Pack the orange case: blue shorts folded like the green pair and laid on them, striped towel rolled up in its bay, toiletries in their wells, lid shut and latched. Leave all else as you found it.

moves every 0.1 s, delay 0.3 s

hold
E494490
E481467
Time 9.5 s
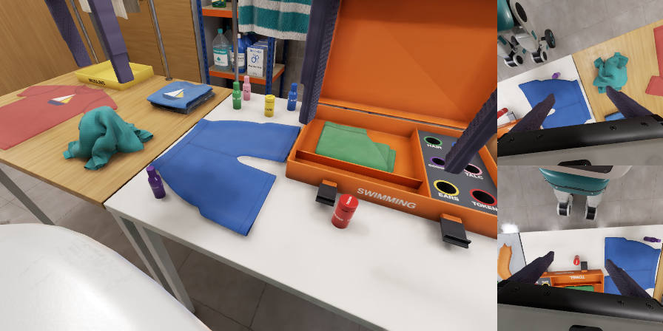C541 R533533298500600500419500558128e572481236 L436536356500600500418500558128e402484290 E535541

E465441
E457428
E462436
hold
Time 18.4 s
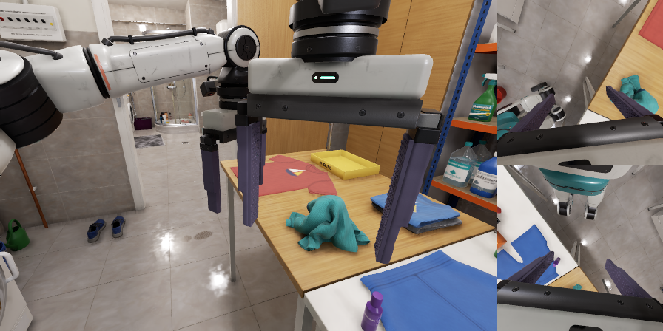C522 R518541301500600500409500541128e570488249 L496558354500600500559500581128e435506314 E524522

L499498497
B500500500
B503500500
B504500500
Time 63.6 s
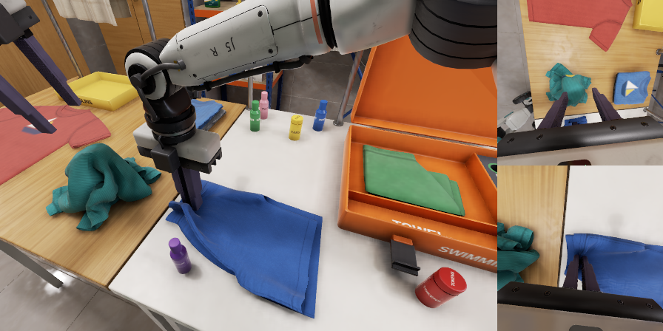C542 R473593323499600500594501465009e539501294 L418552340507598519517480596061e385503260 E495542

R505488498
R506487498
R508486497
R510484497
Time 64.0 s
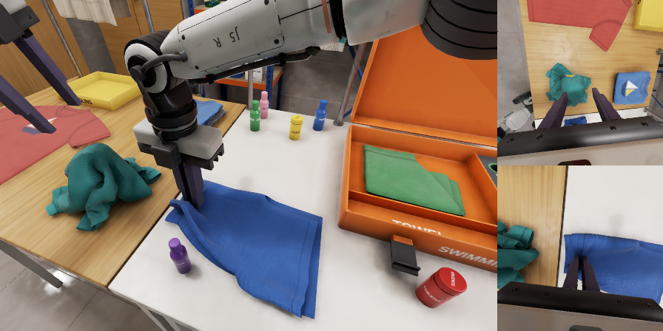C542 R475589323500600500594500465008e540499294 L418552340507598519517480596061e385503260 E495542

R512483496
R515482495
R518480494
R521478493
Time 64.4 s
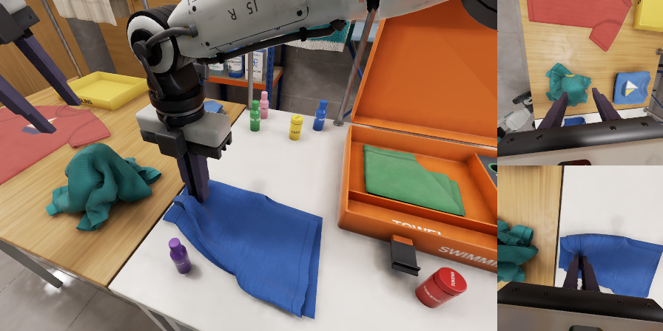C542 R479583321500600500594500465008e544495292 L418552340507598519517480596061e385503260 E495542

R523478492
R523477492
R524477492e521485488
R523478492
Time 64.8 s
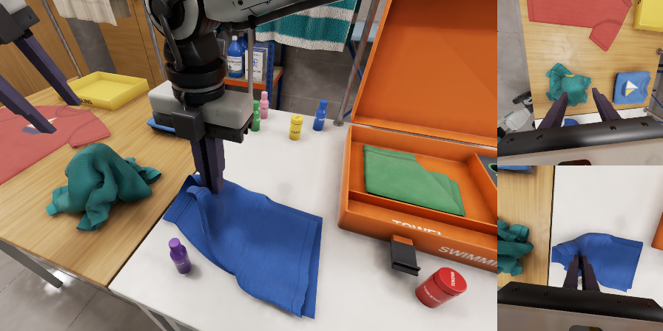C542 R487574318499600500594501465008e553489289 L418552340507598519517480596061e385503260 E495542

R522478492500499499500
R521479492501499498500
R521479493502499498500
R522479493503498498500
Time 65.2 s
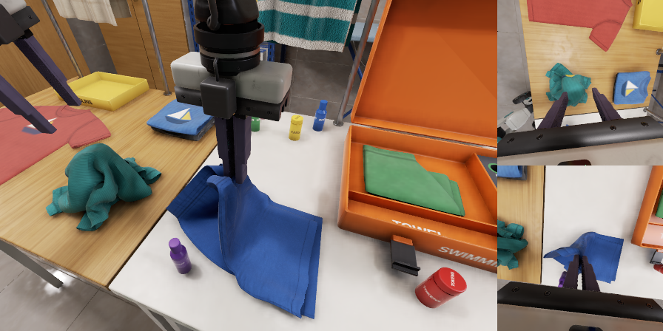C542 R497563315499600500594501465008e563482284 L418552340507598519517480596061e385503260 E495542

R522479494503498498500
R521479493503498498500
R521479493503498498500
R521480493503498498500
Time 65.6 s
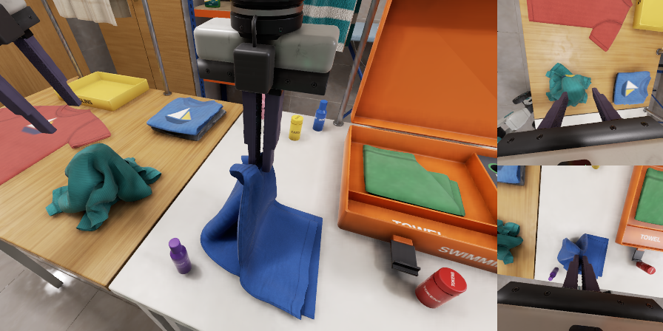C542 R507554312502600505595500467008e573478278 L418552340507598519517480596061e385503260 E495542

R521480494503498498500
R519480494503499498500
R518480494504499498500e517502493
R517480495504498498500
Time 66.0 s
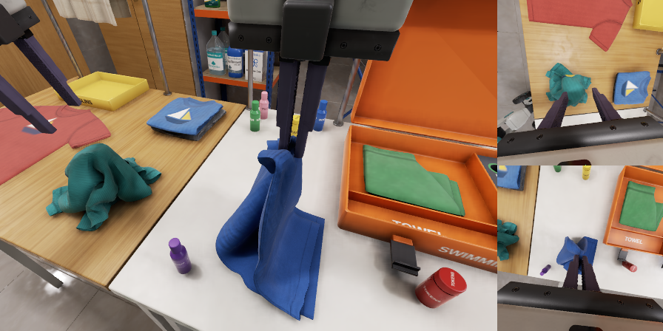C542 R516545308504599510596499471008e581475271 L418552340507598519517480596061e385503260 E495542

R515481497503498498500
R513480497503495497500
R513481498503493497500 L500500500
R513481500503492497500
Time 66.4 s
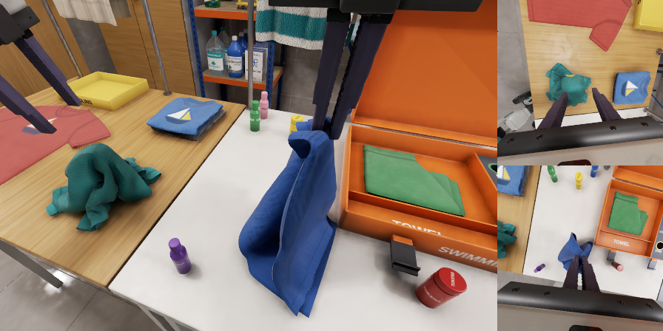C542 R524536306505599516596499473008e589475267 L418552340507598519517480596061e385503260 E495542

R512482501503492496500
R511482502504492496500
R511482503504492496500
R510482504503492496500
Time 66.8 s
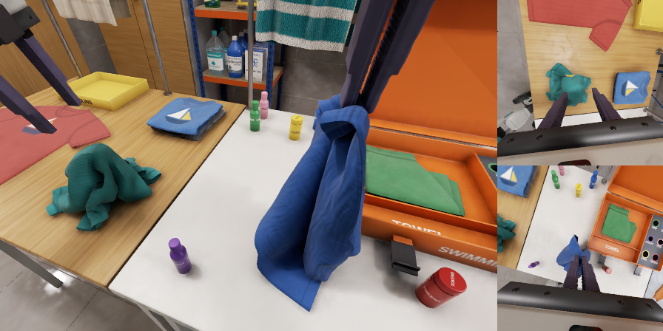C542 R530527306508597521599496484008e593475263 L418552340507598519517480596061e385503260 E495542

R508484504503493496500
R505490502502496498500
hold
hold
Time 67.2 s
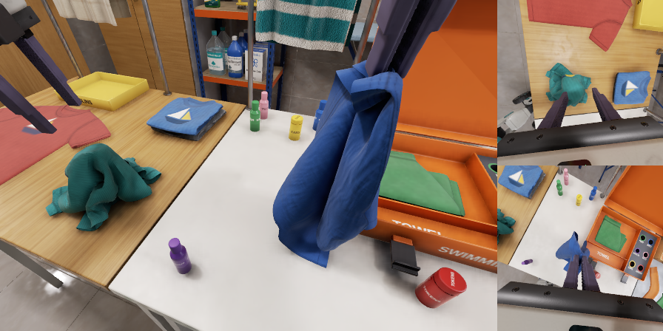C542 R535519307510596527599491496008e595475261 L418552340507598519517480596061e385503260 E495542

hold
hold
hold
hold
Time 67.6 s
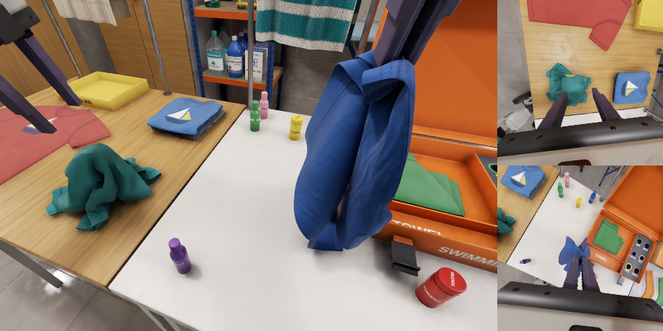C542 R536518307510595529599490498008e595475260 L418552340507598519517480596061e385503260 E495542

hold
hold
hold
hold
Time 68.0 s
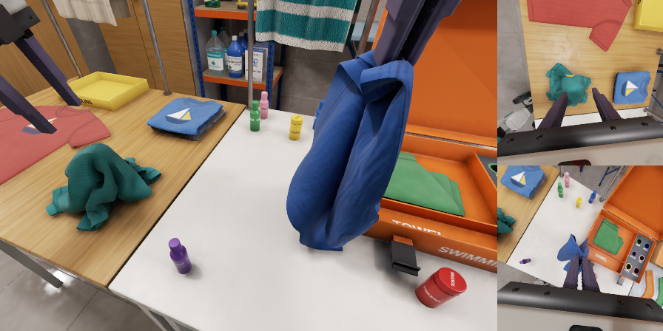C542 R536518307510595529599490498008e595475260 L418552340507598519517480596061e385503260 E495542

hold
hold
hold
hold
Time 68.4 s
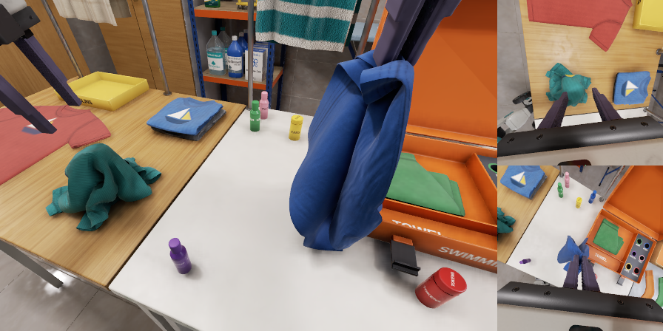C542 R536518307510595529599490498008e595475260 L418552340507598519517480596061e385503260 E495542

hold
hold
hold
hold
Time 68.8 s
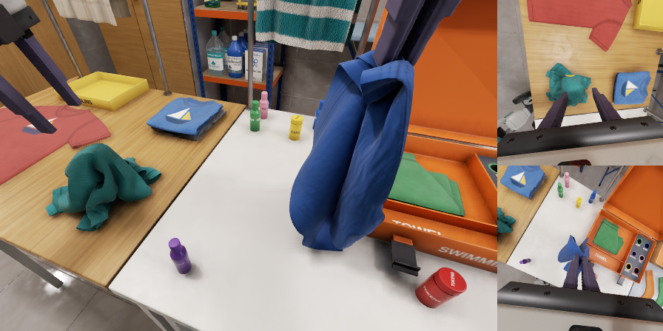C542 R536518307510595529599490498008e595475260 L418552340507598519517480596061e385503260 E495542

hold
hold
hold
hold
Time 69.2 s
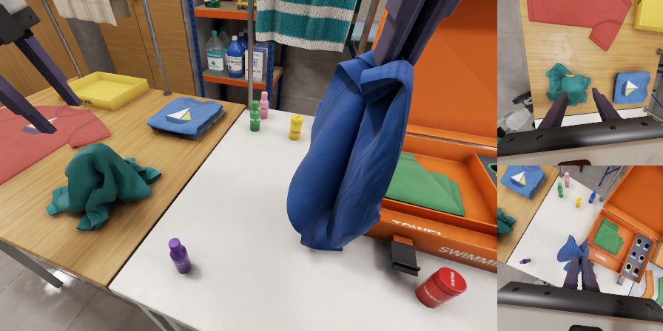C542 R536518307510595529599490498008e595475260 L418552340507598519517480596061e385503260 E495542

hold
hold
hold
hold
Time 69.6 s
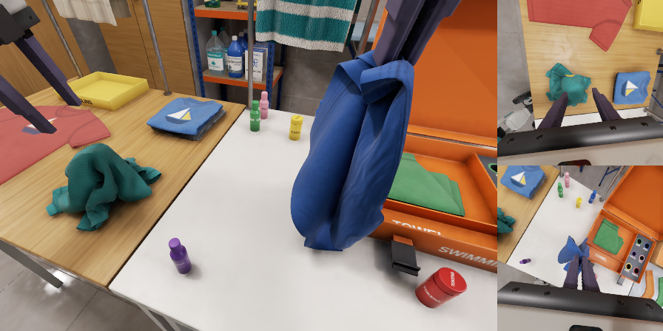C542 R536518307510595529599490498008e595475260 L418552340507598519517480596061e385503260 E495542

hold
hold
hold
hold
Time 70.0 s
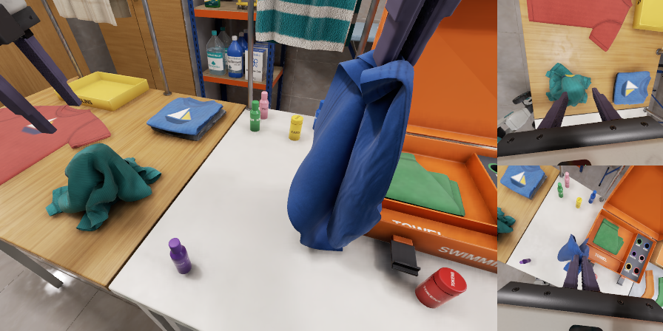C542 R536518307510595529599490498008e595475260 L418552340507598519517480596061e385503260 E495542

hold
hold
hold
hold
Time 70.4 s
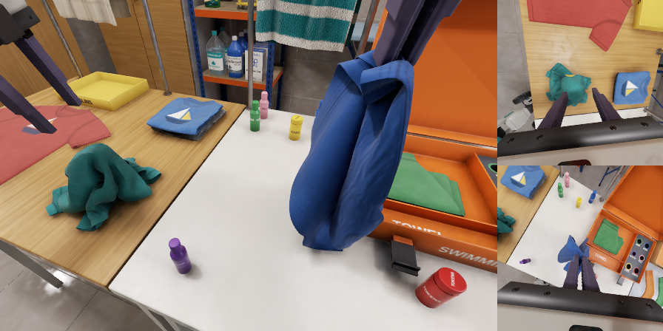C542 R536518307510595529599490498008e595475260 L418552340507598519517480596061e385503260 E495542

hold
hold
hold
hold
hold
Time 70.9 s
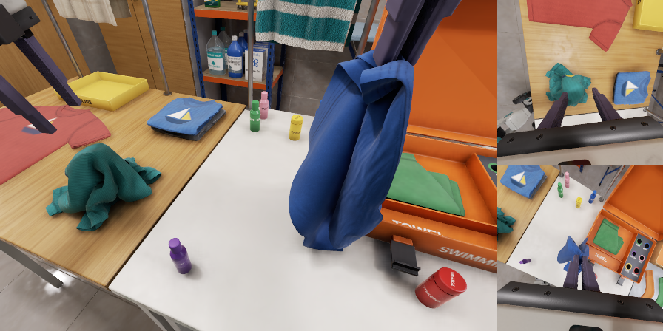C542 R536518307510595529599490498008e595475260 L418552340507598519517480596061e385503260 E495542

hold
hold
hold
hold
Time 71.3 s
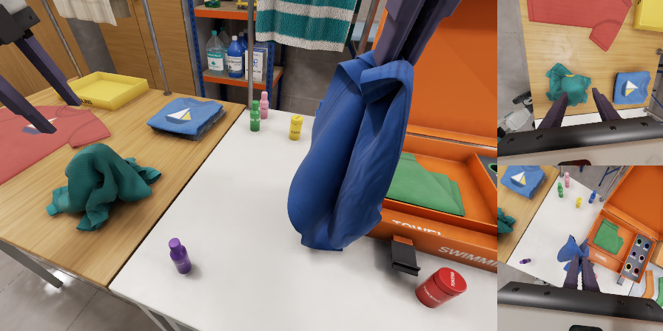C542 R536518307510595529599490498008e595475260 L418552340507598519517480596061e385503260 E495542

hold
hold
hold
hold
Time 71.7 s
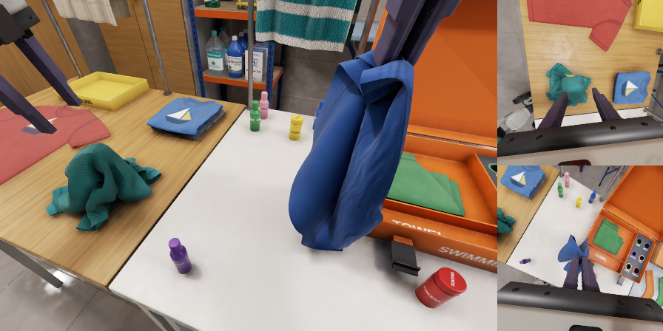C542 R536518307510595529599490498008e595475260 L418552340507598519517480596061e385503260 E495542

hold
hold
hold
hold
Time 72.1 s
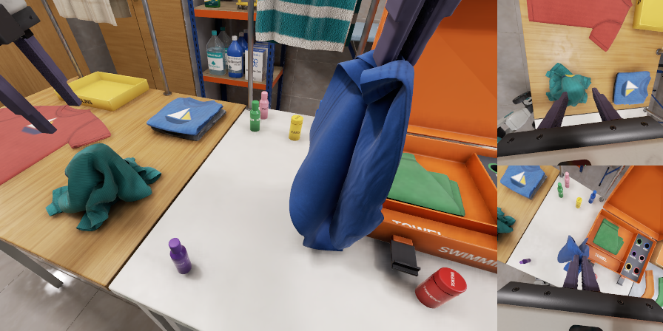C542 R536518307510595529599490498008e595475260 L418552340507598519517480596061e385503260 E495542

R498496503500496500500 L504499500498493498500
R496491506500492500500 L507498499496485496500
R496490506500490500500 L509497498495483495500
R496490506500490500500 L509497498495483495500
R496490506501491500500e497499500 L509498499495483495500e508494505
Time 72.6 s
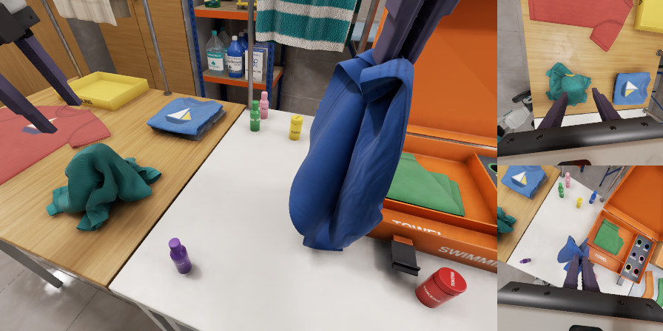C542 R535517308510595529599490500008e595475261 L419552340507598519513481597061e386503260 E495542

R496491506501491500500 L510498499494483495497
R496491505500491500500 L510497498495483495500
R497492505500491500500 L510497499495483495500
R497493505501491500500 L510497499495483495500
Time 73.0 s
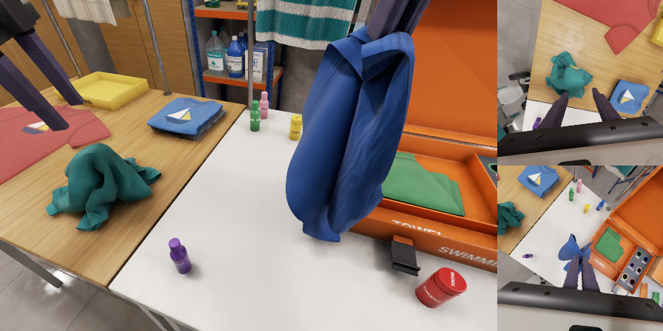C542 R534513311505595530598490515008e594475262 L423550339511599513485488598061e389501263 E495542

R498495504500491500500 L510498499495484495500
R498496504500491500500 L510498499495484495500
R499497504500491500500 L510498499495483495500e505496502
R499498503500490500500 L511497498495483495500e504495501
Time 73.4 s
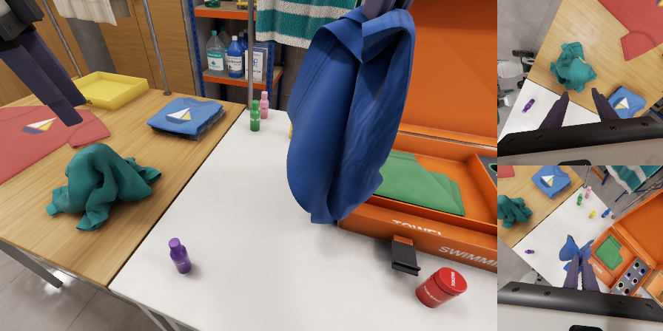C542 R532509313501595531595490529008e594475263 L427549339515598509459498591058e391500265 E495542

R499498502500489500500 L511497499495483495500e503497501
R499498502500489500500 L511498499495484495500
R499499502500489500500 L511498499495484495497
R499499502500489500495 L512497499495483495500
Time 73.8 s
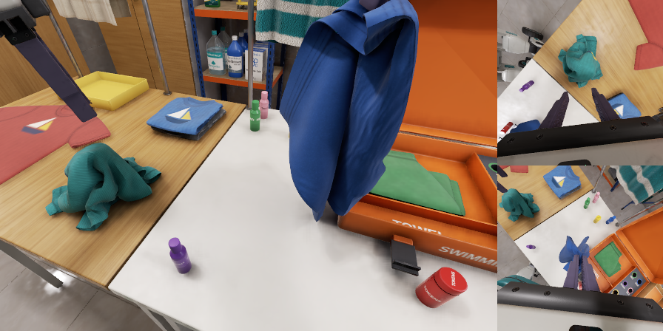C542 R531508315496595531590490543008e594477265 L432548338521598506437509577058e393499266 E495542

R499499502500489500500 L512498499494483496500
R500499502500489500500 L512498498492485495500
R500499502500489500500 L512498498489487495500
R499499502500489500500 L512498497488488495500
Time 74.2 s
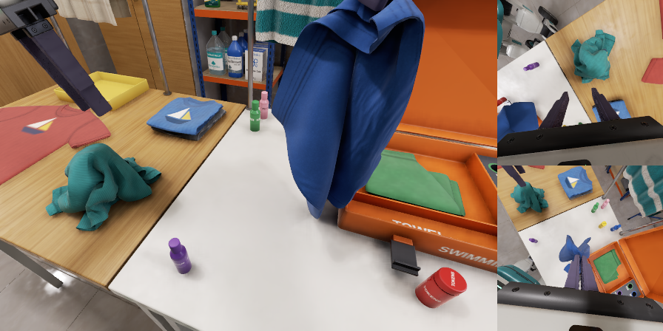C542 R531507315492595530582490556005e596479267 L436547338526596504422519560058e394498266 E495542

R499499502500489500500 L513498497488488495500e511499509
R499499502500489500500 L513497497488488495500
R500500501500489500500 L514497498488488495500
R500500501500489500500 L514498498488488495497e506509511
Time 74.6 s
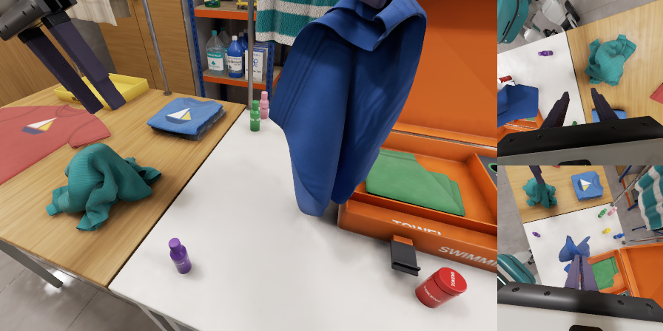C542 R531507316486595527570490571005e597481269 L443546337534594496412533534055e397499270 E495542

R499499501500489501500 L514498497488488495500e504510510
R499499501500488501500 L514498497488488495500e504508508
R500499501500488500500 L515497498488488495500e504508506
R500500500500489500500 L515497499488487495500e502510507
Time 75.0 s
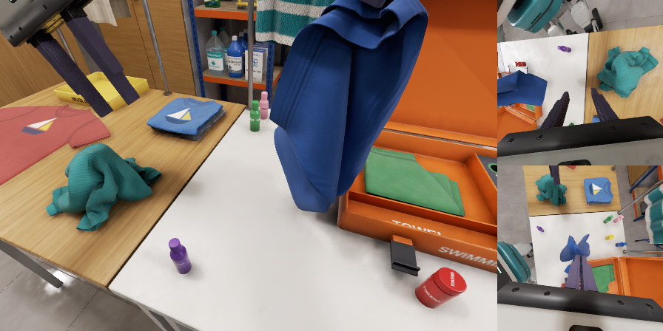C542 R530507317482595525557489582003e598483271 L449545336543589486411544510055e401500274 E495542

R499500500500489500500 L515497498488488495500e499513506
R499499500500489500500 L514497498488488495500e498513505
R499500500500490500500 L514497498488488495500e496515503
R500500500501494500500 L515497498488488495500e495516503
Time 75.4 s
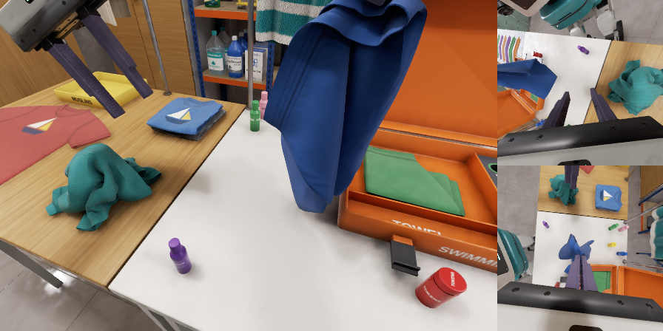C542 R530507317477595521541490591003e599485273 L455544335553582479415550483052e403504278 E495542

L515496498488488495497e495514503
R500500500500499500500 L514496497487492495500e502512506
L513496496486496496500e510513511
R500500500 L513497496486498497500e513514512
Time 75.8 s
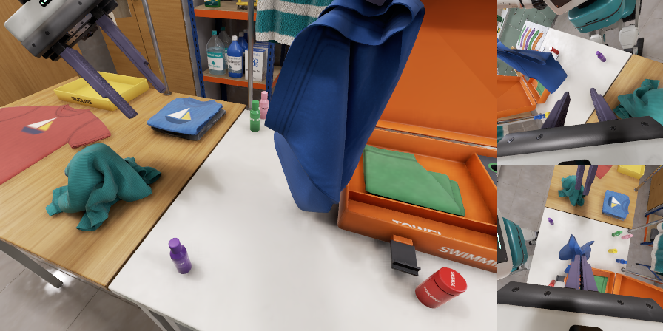C542 R530507317475595518529490595003e600486274 L461542334561575476423551462052e402510280 E495542

L514497496486498496500e513515512
L514496496485498496500e514515510
L513496496485498496500e513516510
L514496496486498496500e512515510
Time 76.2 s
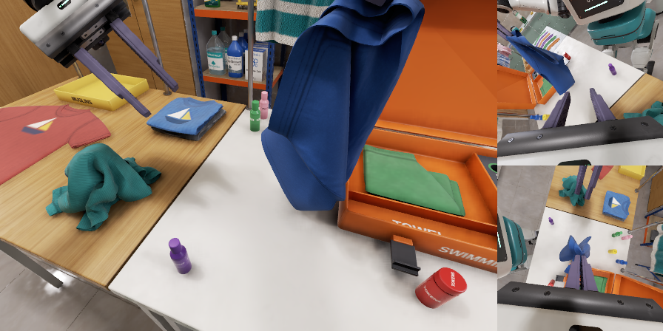C542 R530507317474595518527490596003e600487274 L467541333569565468431545444049e405516284 E495542

L514496496486497497500e510515509
L513496496485497497500e509515507
L513496497485498496497e510517505
L514495497486498496497e509515506
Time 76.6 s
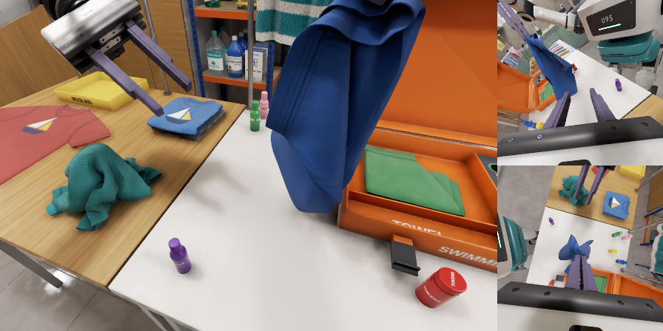C542 R530507317474595518528490596003e600486274 L474539331574551456436534431049e411523289 E495542

L514496497486498496500e506516503
L513496497485498496500e505518502
L513496497485498496500e504520501
Re498501500 L514495497486497497500e502520501
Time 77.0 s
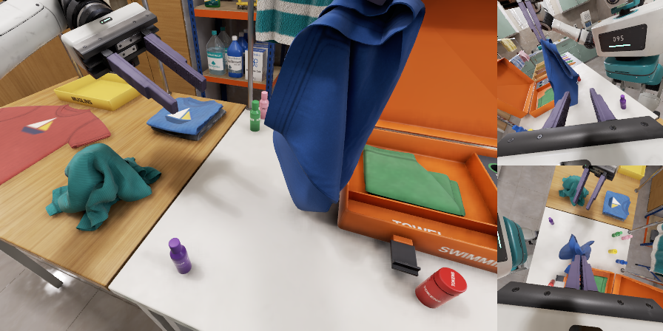C542 R530507317474595518528490596003e599486274 L480537329578536449440520422049e415530292 E495542

L513495497487497497500e500521500
L507496498492499497500
L502500500497500499500
L500500500
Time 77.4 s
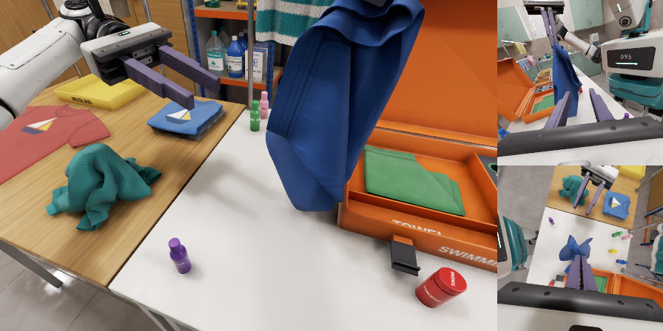C542 R530507317474595518528490596003e599486274 L486535328582520446444505417046e417538293 E495542

hold
hold
hold
hold
